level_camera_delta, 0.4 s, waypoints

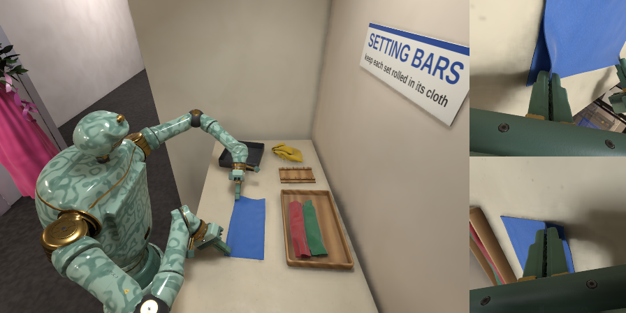R -71 764 500, 66 75 -10, -74 67 10, 2. L -28 762 771, -9 72 -68, -9 -69 -72, 2. Base. Camera 786, -3 57 82, 100 5 0

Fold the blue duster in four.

R499503500500500500498 L498503500501500499501 B500500500
